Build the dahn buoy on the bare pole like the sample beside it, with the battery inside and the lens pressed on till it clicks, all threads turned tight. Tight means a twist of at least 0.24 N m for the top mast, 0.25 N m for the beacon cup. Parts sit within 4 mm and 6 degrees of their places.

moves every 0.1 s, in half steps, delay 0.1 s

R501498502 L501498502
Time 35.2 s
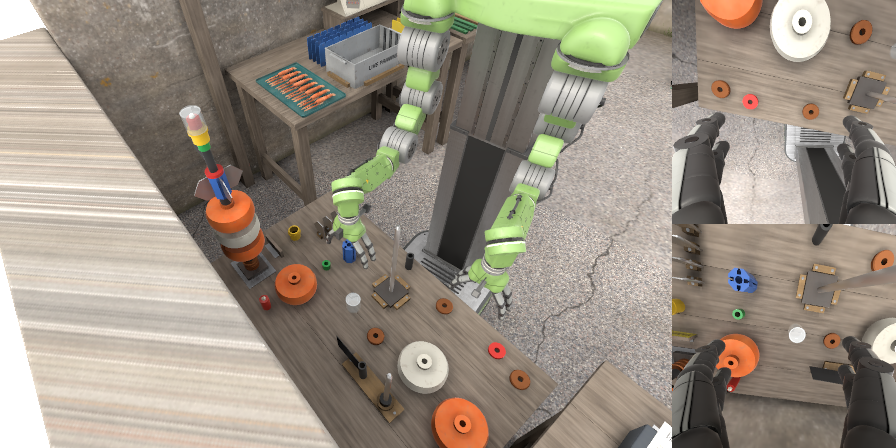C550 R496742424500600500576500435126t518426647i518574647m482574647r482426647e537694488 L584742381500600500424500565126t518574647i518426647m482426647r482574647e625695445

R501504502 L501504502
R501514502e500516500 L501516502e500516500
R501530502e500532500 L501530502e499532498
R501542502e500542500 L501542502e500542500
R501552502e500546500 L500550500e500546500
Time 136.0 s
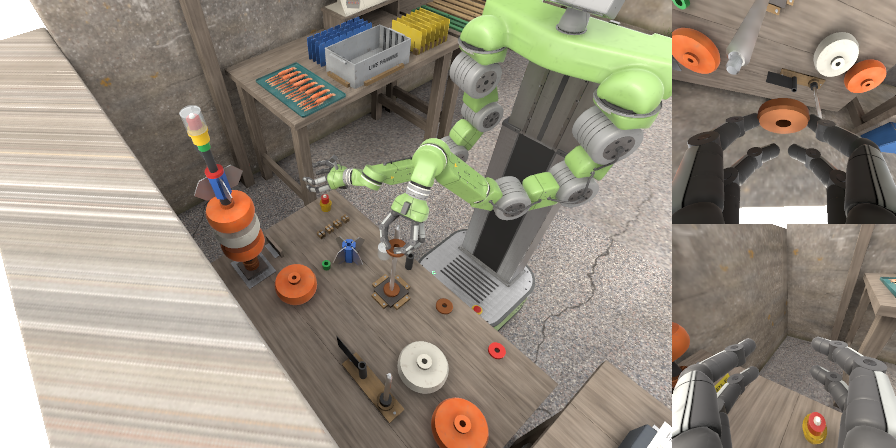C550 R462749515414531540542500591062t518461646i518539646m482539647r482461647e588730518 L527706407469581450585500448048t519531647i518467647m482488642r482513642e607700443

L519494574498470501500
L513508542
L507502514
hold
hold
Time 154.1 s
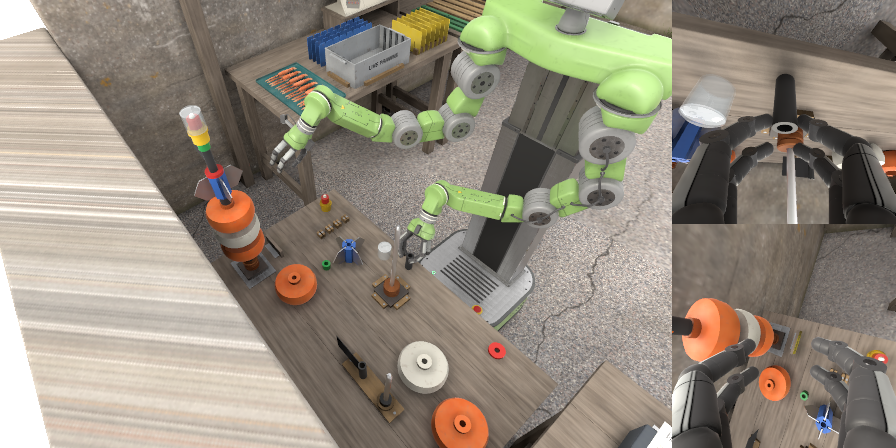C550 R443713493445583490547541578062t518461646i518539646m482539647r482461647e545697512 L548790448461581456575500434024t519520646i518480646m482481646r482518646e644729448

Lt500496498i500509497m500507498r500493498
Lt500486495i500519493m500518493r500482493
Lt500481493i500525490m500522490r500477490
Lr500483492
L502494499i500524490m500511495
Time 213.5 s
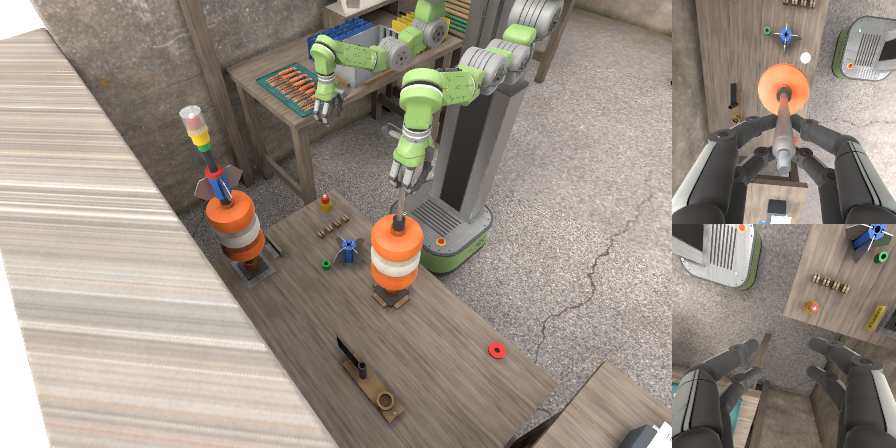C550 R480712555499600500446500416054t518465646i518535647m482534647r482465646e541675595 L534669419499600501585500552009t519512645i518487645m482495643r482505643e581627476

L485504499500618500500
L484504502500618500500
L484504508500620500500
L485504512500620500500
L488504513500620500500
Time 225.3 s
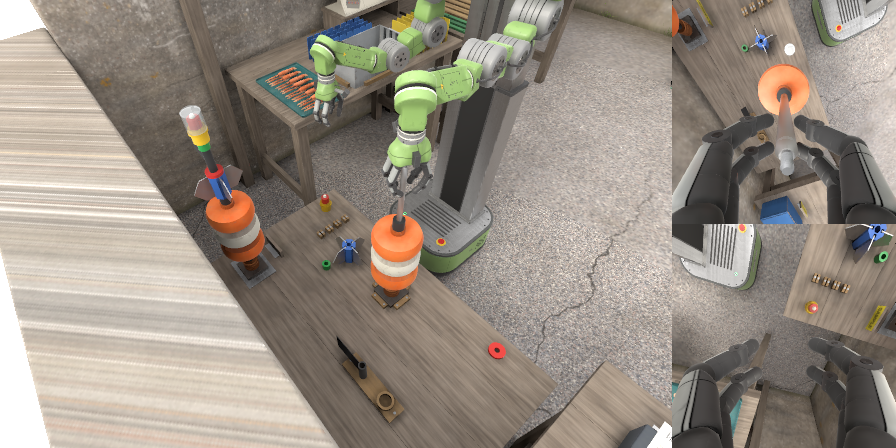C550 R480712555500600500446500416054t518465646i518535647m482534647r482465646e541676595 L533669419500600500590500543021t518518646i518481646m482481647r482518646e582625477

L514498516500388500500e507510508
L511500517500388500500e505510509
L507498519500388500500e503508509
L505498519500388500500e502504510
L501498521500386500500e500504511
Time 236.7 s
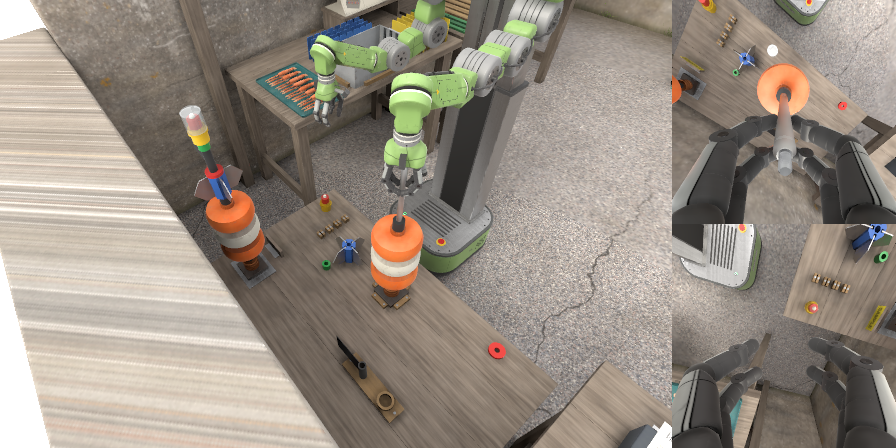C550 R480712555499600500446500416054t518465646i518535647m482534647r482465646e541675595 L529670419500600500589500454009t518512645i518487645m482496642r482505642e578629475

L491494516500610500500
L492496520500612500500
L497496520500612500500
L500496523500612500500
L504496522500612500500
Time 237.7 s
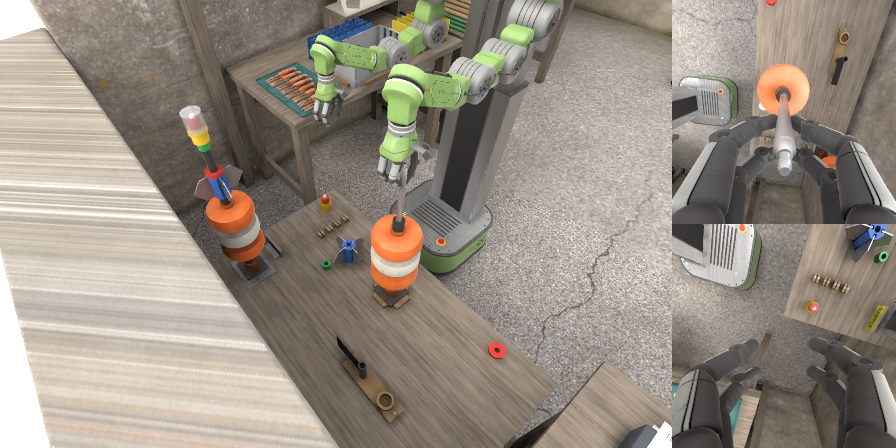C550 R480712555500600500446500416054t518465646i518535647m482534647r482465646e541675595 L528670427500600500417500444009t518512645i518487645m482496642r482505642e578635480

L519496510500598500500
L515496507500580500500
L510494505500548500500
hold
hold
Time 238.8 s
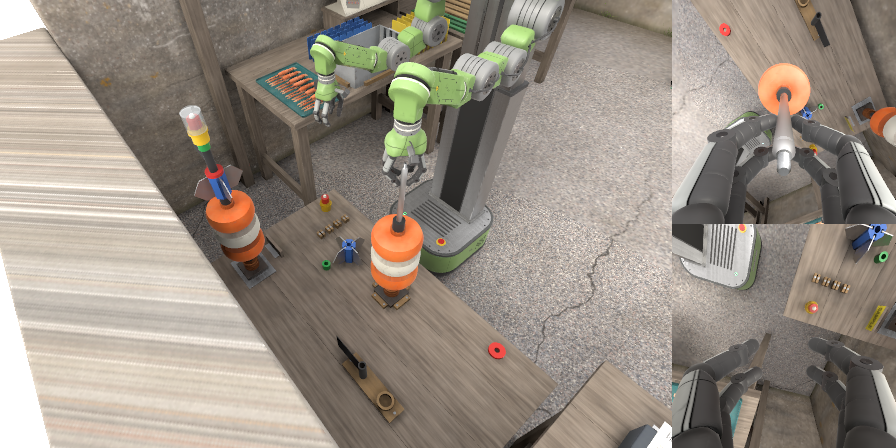C550 R480712555499600500446500416054t518465646i518535647m482534647r482465646e541675595 L530670427500600500403500475013t518514645i518485646m482493643r482507643e579633481

L490498495499388498500t500502499
L490498491500390500500t500501500r500501500
L494498489498390501500t500501500i500499500
Re497502497 L500498487498388501500t500499500e497474491
Re497504497 L501498487498388501500t500500501i500499501m500495502r500504502e496486489
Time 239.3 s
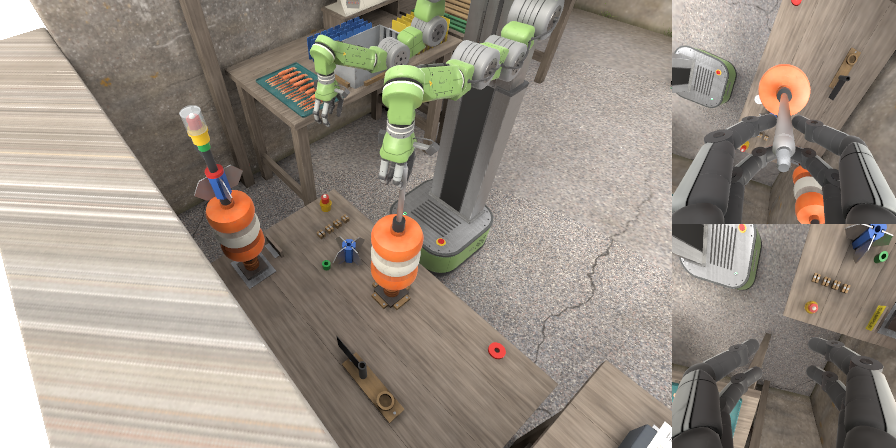C550 R480712555500600500446500416054t518465646i518535647m482534647r482465646e541675595 L527670425501600500463500407016t518516645i518484645m482493643r482508642e578625480

L504498488498390501500t500501501i500499501m500493502r500506502e498494488
Re497502497 L507498489498390501500e500488489
Re497504497 L511498490498388501500e502488489
L516498490500388500500e505494490
L517496494500388500500i500499500m500498501r500502501e505500492
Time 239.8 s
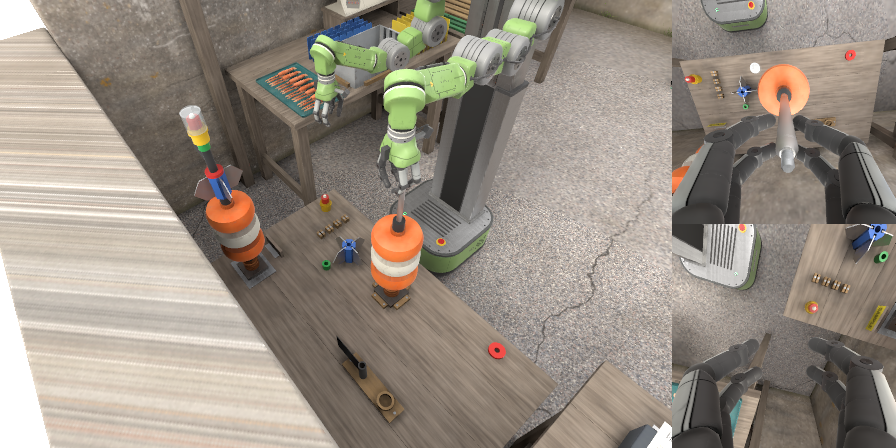C550 R480712555500600500446500416054t518465646i518535647m482534647r482465646e541676595 L528670420501600500569499428018t518517646i518483646m482486644r482514644e578622477

L518498498498388501500t500501500m500497501r500503501e507504495
L519498499498388501500t500502501m500496502r500504502e508508499
L520498503500388500500i500499500e510510498
L522498507500388500500e510510503
L521500511500388500500m500499500r500501500e510512505
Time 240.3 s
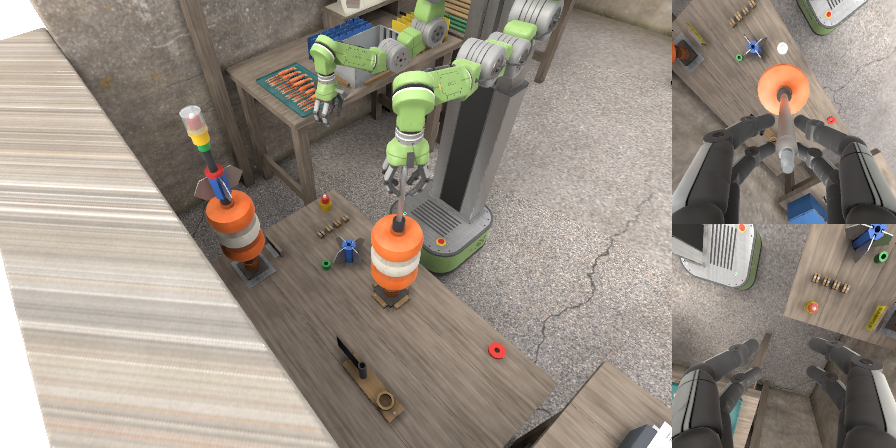C550 R480712555499600500446500416054t518465646i518535647m482534647r482465646e541676595 L532670419500600500597500523021t518519647i518482646m482482646r482518646e581624477

Re499492498 L517498513500388500500m500499500r500501500e509514507
L514498516500388500500e507514508
L511498519500388500500e506510511
L508500521500388500500e504508511
L503498520500388500500e502506510
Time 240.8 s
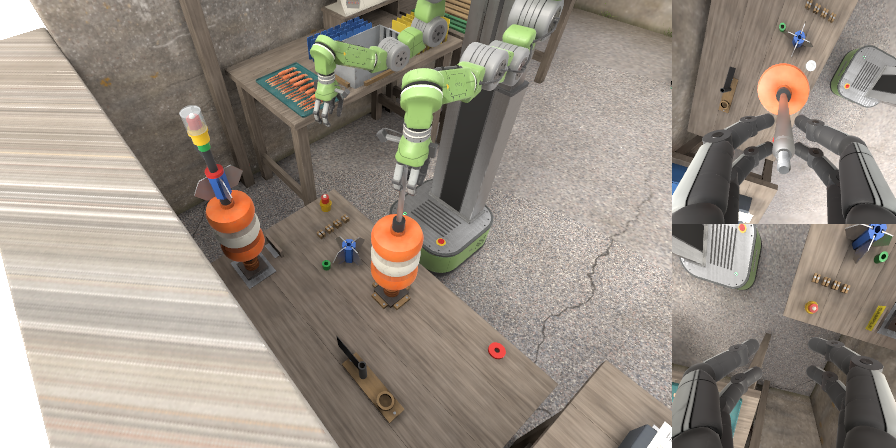C550 R480712555500600500446500416054t518465646i518535647m482534647r482465646e541675595 L535670422500600500529500596022t518519647i518481646m482481646r482518646e584627480

L501498521500388500500e499508509
L498498518500388500500e496506508
L495498517500390500500e495500508
L493498515500402500500e494494507
L494498513500420500500e493496505
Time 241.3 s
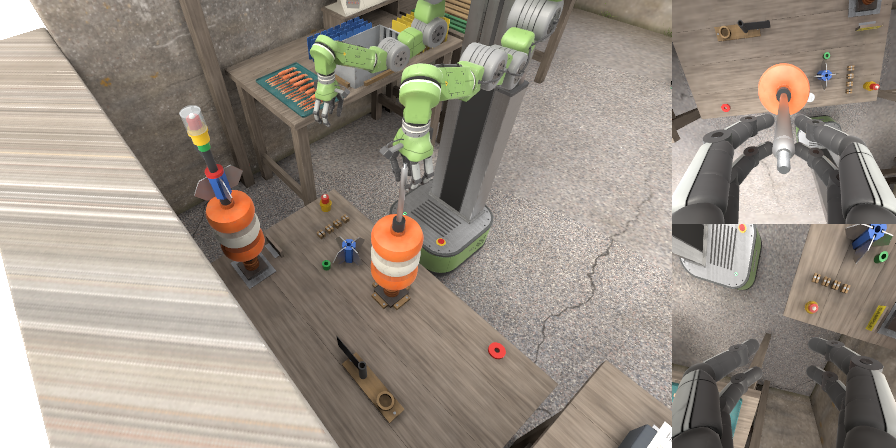C550 R480712555500600500446500416054t518465646i518535647m482534647r482465646e541675595 L534670426499600500433499574022t518519647i518481646m482481646r482519646e584628482

L497500510500452500500
hold
hold
L503498501
hold
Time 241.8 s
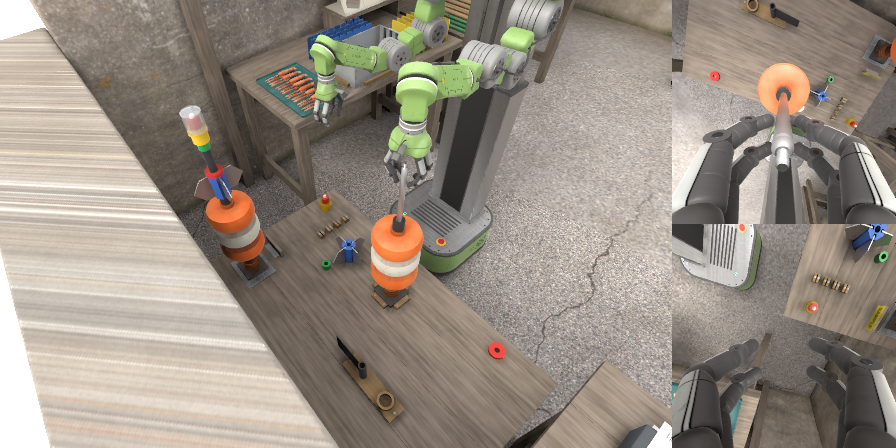C550 R480712555500600500446500416054t518465646i518535647m482534647r482465646e541676595 L533670427499600500415499552022t518519647i518481646m482481646r482519646e583628483

hold
Lt500497500i500502500m500502500r500498500
L503498503500502500500t500495500i500504500m500505500r500495500
L503498503500504500500t500495500i500504500
Lt500495500i500504500m500505500r500495500
L503498503500504500500t500494498i500509497m500509497r500491497
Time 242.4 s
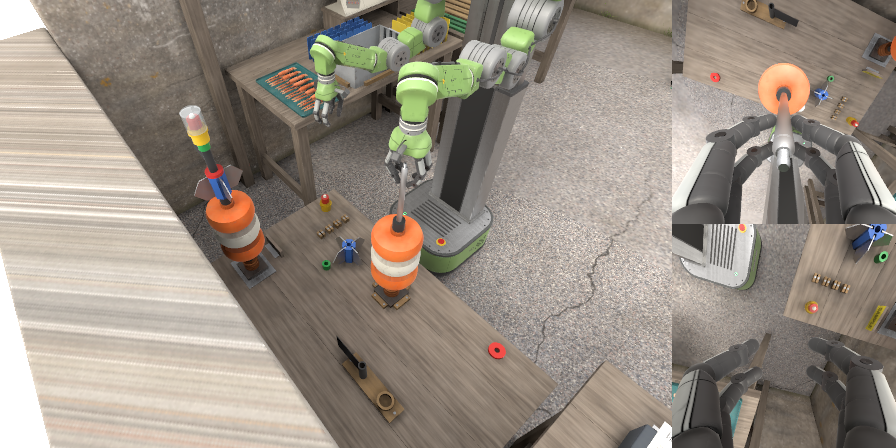C550 R480712555500600500446500416054t518465646i518535647m482534647r482465646e541676595 L533670427499600500415499553014t518514647i518484647m482486646r482514647e583628483

Lt501480490i500529485m500528485r500472485
L503500503500504500500t501469480i500543470m500539471r500461471
L503498501498510501500t500474484i500537476m500528480r500472480
L508496497498546501500t500475486i500535479m500526484r500474484
L512496491500588500500t500479489i500531483m500522488r500478488
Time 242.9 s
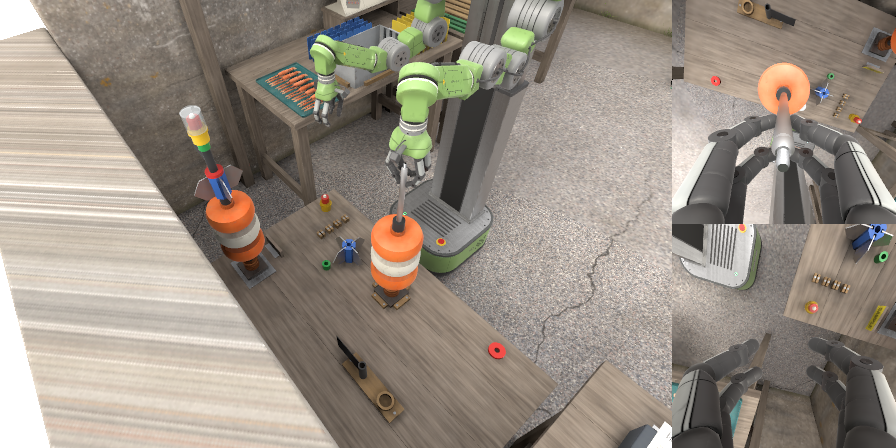C550 R480712555500600500446500416054t518465646i518535647m482534647r482465646e541676595 L534670427500600500421500561009t518511645i518486646m482495642r482505642e583628483

L510496488500606500500t500485494i500523490m500514494r500486494
L508498486500610500500
L506498487500610500500t500483492i500526487m500517491r500483491e494502485
L502498489500610500500t500482491r500482490e495494487
L498498488500610500500e493492486
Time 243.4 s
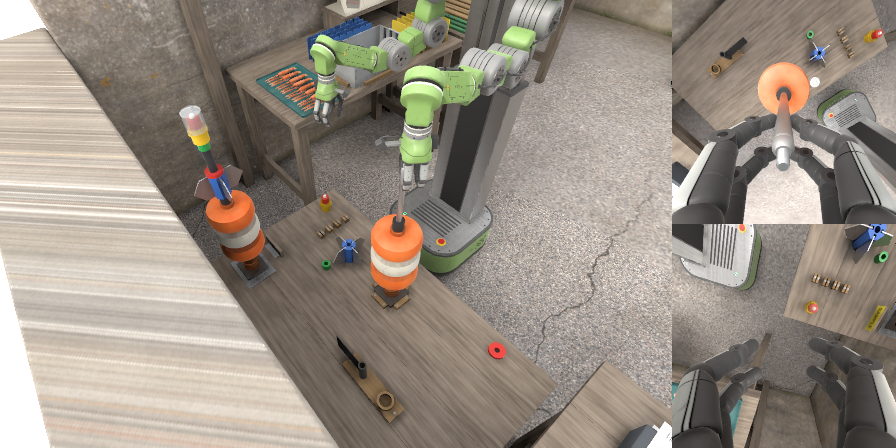C550 R480712554499600500446500416054t518465646i518535647m482534647r482465646e541675595 L536670422500600500517500599010t519512646i518486646m482495643r482505643e583630479

L493498488500610500500t500483492i500525488m500516491r500484491e490492484
L490498491500610500500t500484492i501523489m500515492r500486492e489488487
L487498494500610500500t500485493i501522490m500514493r500487493e488486490
L486498497500610500500t500486494i501521491m500513494r500488494e486492492
L485498499501608502500i501521491m500512494
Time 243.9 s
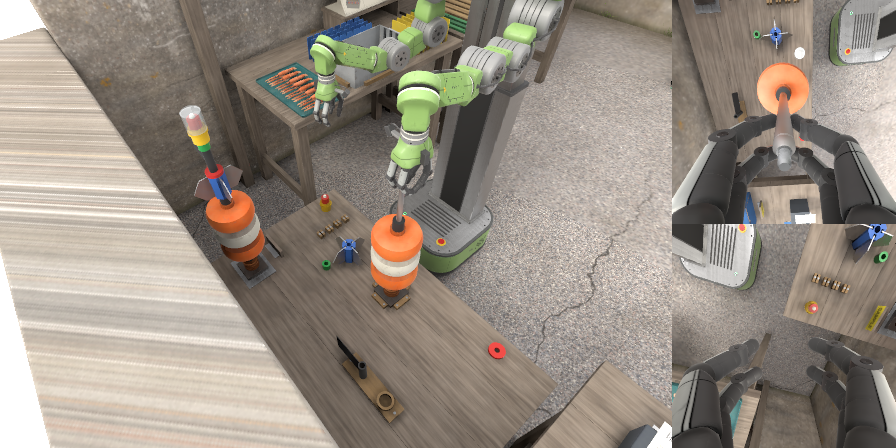C550 R480712554499600500446500416054t518465646i518535647m482534647r482465646e541675595 L533670419501600500589499546010t519512646i518486646m482495643r482505643e581628477

L488498502501596502500i501520491
L491498505500578500500t499487494i501519492m500511495r500489495
L496498506498546501500i501519492r500490495
L500498506498516501500i501518492m500510495
Lt499488495i501517493r500491496
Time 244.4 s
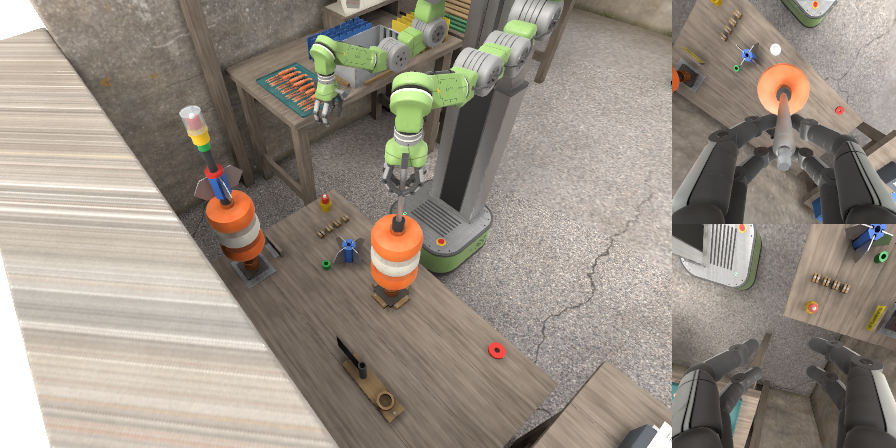C550 R480712554500600500446500416054t518465646i518535647m482534647r482465646e541676595 L530670418500600500598500481010t519512646i518486646m482494644r482505644e579628475

L504498505500500500500i501517493m500509496
Li502517493
Lt500491496i501513495m500507497r500493497
Lt500497499i500504499m500502499r500498499
L505498507500492500500t500501500i500499500m500499500r500501500
L508498505500458500500t500501500i500499500m500499500r500501500
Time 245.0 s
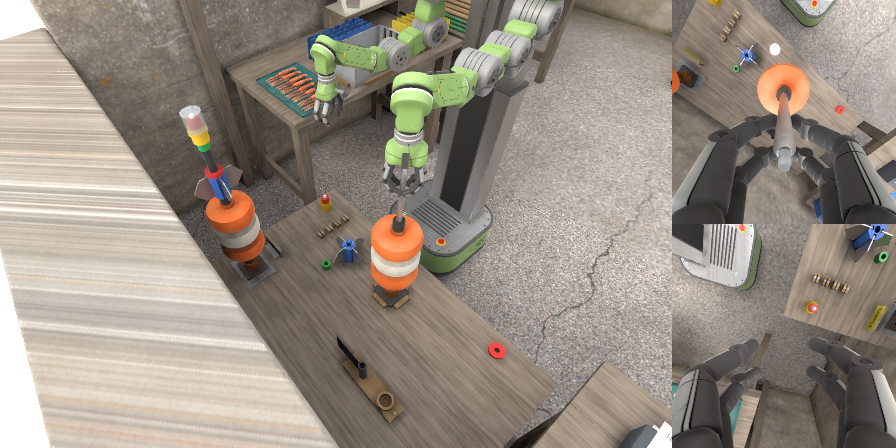C550 R480712554499600500446500416054t518465646i518535647m482534647r482465646e541676595 L530670418500600500598500481012t518514647i518486646m482493644r482506644e579628475

L515500505500424500500t500501500i500498500m500498500r500502500
L517498506500418500500t500501500i500498500m500498500r500502500
L514498508497430499500t500505500i500494500m500493501r500507501
L510502509484454491500t500508500i500492500m500488502r500513502
L504510511472474481500i500494500m500488502r500512502
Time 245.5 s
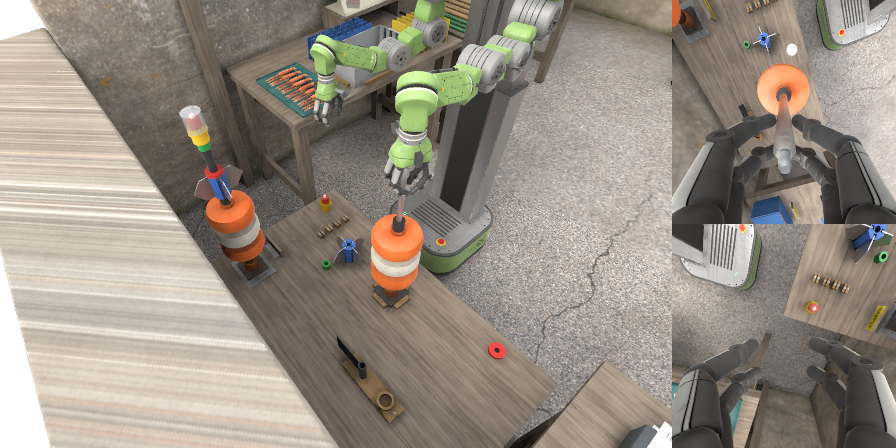C550 R480712555499600500446500416054t518465646i518535647m482534647r482465646e541676595 L533670419502600498592499540021t518518647i518481646m482488645r482511645e580628478

L499526513463480475500m500491501r500509501
L495542517457480471500
L491564522453482470500
L487584524454482472500r500502500
L489608523463486480500m500499500
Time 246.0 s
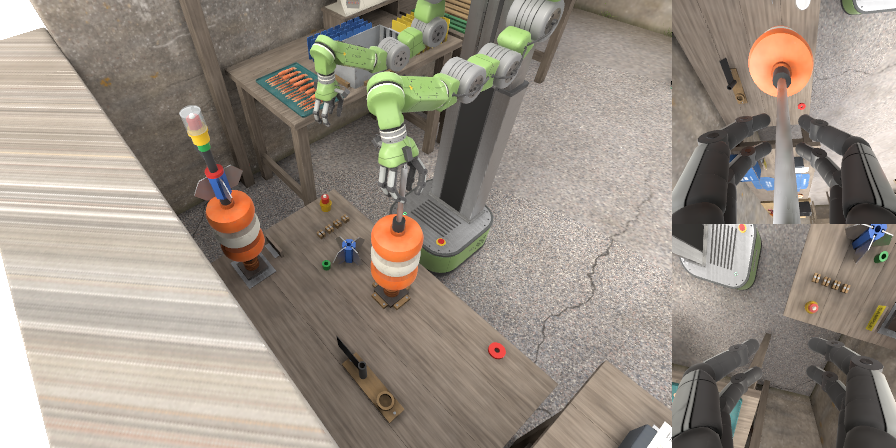C550 R480712555500600500446500416054t518465646i518535647m482534647r482465646e541676595 L532681422528590465582497558031t518523647i518477647m482477646r482523646e572648492

L492620518476494487500
L498614511490498495500
L502592506
L503552503
hold
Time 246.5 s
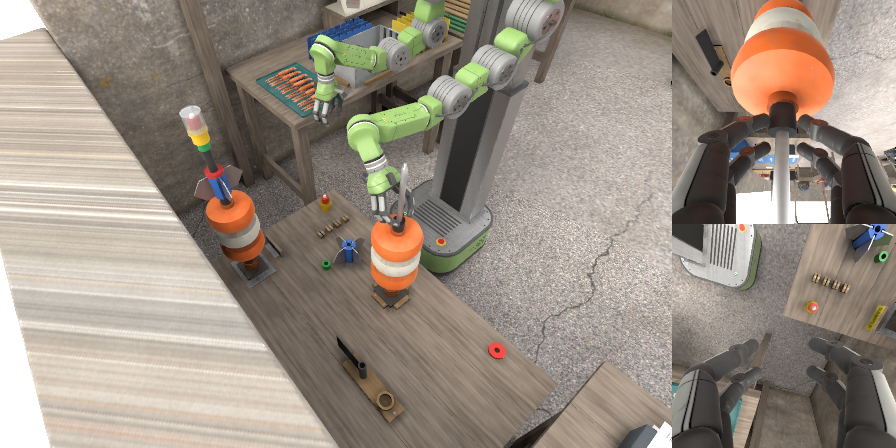C550 R480712555500600500446500416054t518465646i518535647m482534647r482465646e541676595 L531709424537581455578499563031t518523647i518477647m482476646r482524646e572660497

hold
L503498503
hold
hold
L502498499
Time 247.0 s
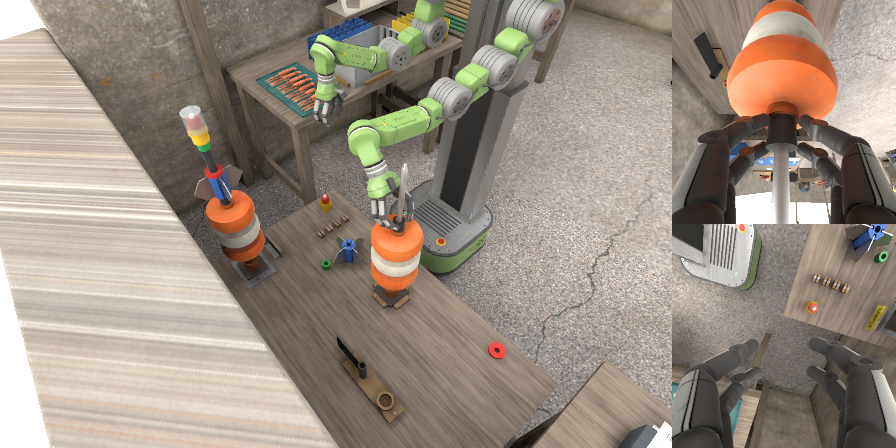C550 R480712555500600500446500416054t518465646i518535647m482534647r482465646e541676595 L531710424537581455578500562031t518523647i518477647m482476646r482524646e572660497

hold
hold
hold
L504498500500502500500t500494499i500505500m500505500r500495500
Lm500510500r500490500
L503498503500504500500t500494499i500505500m500504500r500496500
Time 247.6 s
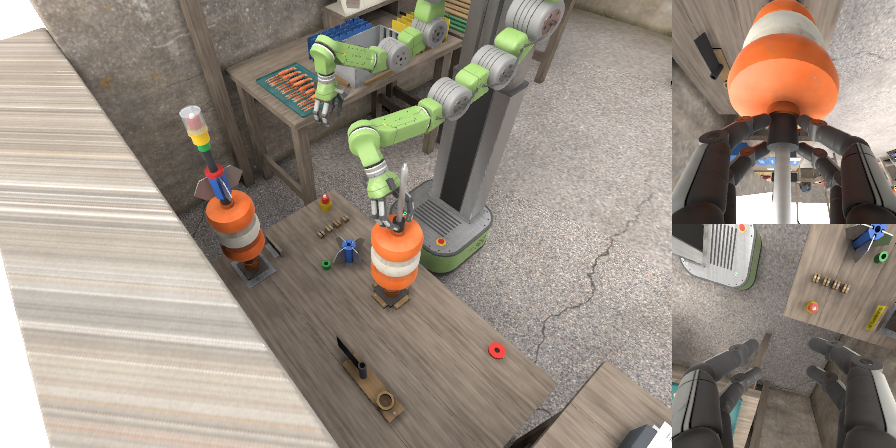C550 R480712555500600500446500416054t518465646i518535647m482534647r482465646e541676595 L531710424536581454579500562023t518519646i518480647m482479647r482520646e572660497

L503498503t500495500i500505500m500498500r500499500
L503498503498504501500t500493498i500512496m500513496r500488496
Lt500479490i500533483m500535483r500466483
L503498503500502500500t500472484i500542474m500544474r500458474
L503498503500508500500t500471482i500545469m500545470r500456470
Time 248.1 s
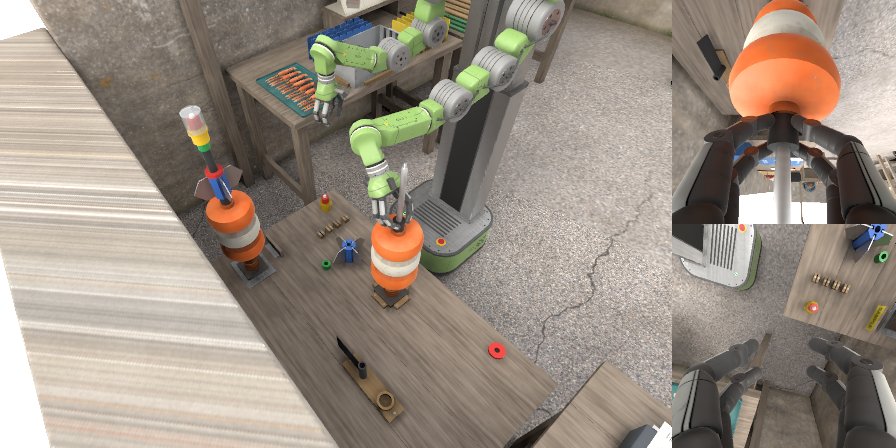C550 R480712555500600500446500416054t518465646i518535647m482534647r482465646e541676595 L531710424535581453580500560016t519514645i518482647m482482646r482517646e573662497

L506498504499530498500t499469480i500548465m500546467r500454467
L507498506499550498500t499467478i500551460m500549463r500452463
L508498505497562499500
L510500503497564497500
L511500502497564497500i500551461r500453464
